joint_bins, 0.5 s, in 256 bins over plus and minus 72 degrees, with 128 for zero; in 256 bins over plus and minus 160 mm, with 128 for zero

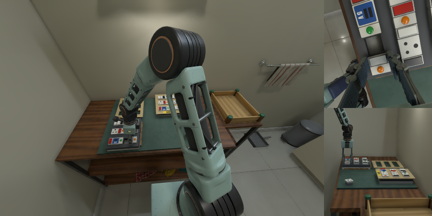R joints -18 33 22 117 -10 27 -45, 376 300 79, 0 16 -99, 100 1 0, 44. Torso joints 419. Base. Camera 1 129 709, 71 -5 -70, -8 -100 0

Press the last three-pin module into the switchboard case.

129 126 129 129 128 128 127 105 128 128 128 128
